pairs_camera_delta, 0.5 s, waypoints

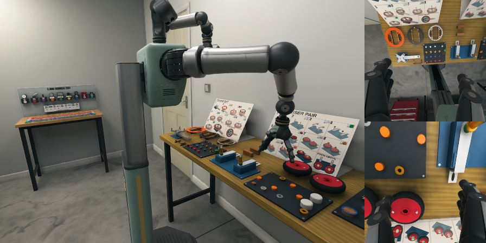R 459 156 954, -2 95 30, -57 -26 78, 126, tips 0 -76 145, 23 74 147, 0 74 147, -23 74 147. L 165 -366 1303, 3 97 24, 36 22 -91, 126, tips 0 76 145, 23 -74 147, 0 -74 147, -23 -74 147. Base. Camera 495, -3 -97 -24

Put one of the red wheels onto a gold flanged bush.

R: position x=+104 y=+22 z=-4 rotation rx=-2.9 ry=-2.2 rz=-2.8 grip=-1 thumb thumb_x=+0 thumb_y=+0 thumb_z=+0 index index_x=+0 index_y=+0 index_z=-1 middle middle_x=+0 middle_y=-1 middle_z=+0 ring ring_x=+0 ring_y=+0 ring_z=-1 | L: position x=+0 y=+0 z=+0 | base forward=+0 left=+0 turn_left=+0.0
